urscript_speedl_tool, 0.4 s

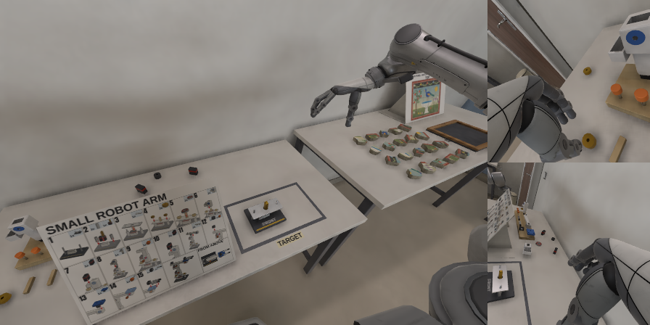R 304 284 555, -23 96 -14, -94 -17 31, 104, tips 9 -10 133, 25 112 135, 6 113 135, -11 113 131. L -693 560 120, -3 100 0, 99 3 -14, 33, tips 15 -26 134, 25 -75 135, 7 -76 135, -11 -44 71. Base. Camera 637, 0 66 75, 100 0 0

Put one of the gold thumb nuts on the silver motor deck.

speedl(in_tool([0.000, 0.000, 0.000, 0.00, 0.00, 0.00]), a=5) # right
rq_move(0) # right
set_thumb([0.000, 0.000, 0.000]) # right
set_index([0.000, 0.000, 0.000]) # right
set_middle([0.000, 0.000, 0.000]) # right
set_ring([0.000, 0.000, 0.000]) # right
speedl(in_tool([0.001, 0.004, 0.099, 0.00, 0.00, 0.00]), a=5) # left
rq_move(174) # left
set_thumb([0.000, 0.000, 0.000]) # left
set_index([0.000, 0.000, 0.000]) # left
set_middle([0.000, 0.000, 0.000]) # left
set_ring([0.000, 0.000, 0.000]) # left
set_base([0.000, 0.000, 0.000])
